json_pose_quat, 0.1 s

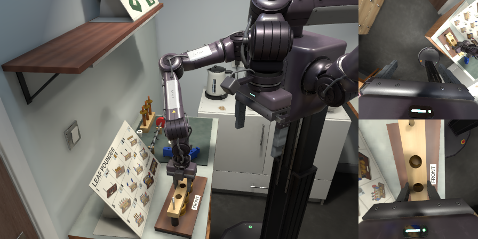R 442 -70 101, 0 1 -100, -74 67 1, 42. L 432 300 574, 0 0 -100, 0 -100 0, 110. Base. Camera 796 682 930, -36 -77 -52, -89 45 -4
{"right": {"position": [0.442, -0.070, 0.101], "rotation": [0.001, -0.405, 0.914, 0.003], "gripper": 0.042}, "left": {"position": [0.432, 0.300, 0.574], "rotation": [0.001, 1.000, 0.000, -0.001], "gripper": 0.110}, "base": [0.000, 0.000, 0.000]}

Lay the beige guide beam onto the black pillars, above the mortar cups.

{"right": {"position": [0.442, -0.070, 0.100], "rotation": [0.000, -0.405, 0.914, 0.002], "gripper": 0.055}, "left": {"rotation": [0.000, 1.000, 0.000, -0.001]}}
